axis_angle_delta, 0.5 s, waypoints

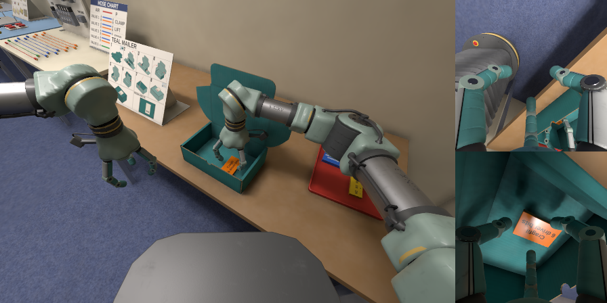R 533 -26 839, 0 0 -100, -81 58 0, 68, tips 0 -41 146, 36 20 146, -38 22 146. L 415 252 927, -1 0 -100, 86 50 -1, 66, tips 0 41 146, 36 -21 147, -35 -20 147. Base. Head -1 47. Camera 106 1 1339, 68 -1 -73, -1 -100 0

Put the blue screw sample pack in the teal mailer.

right position: -3.0 -3.7 8.5; rotation: -0.01 -0.05 -1.00 8.4; gripper: 7.6; thumb: 0.0 -0.4 0.1; index: 0.3 0.2 0.1; middle: -0.2 0.1 0.1
left position: 0.0 0.0 0.0; gripper: 6.6; thumb: 0.0 0.0 0.0; index: 0.0 0.0 0.0; middle: 0.0 0.0 0.0
base: 0.0 0.0 0.0
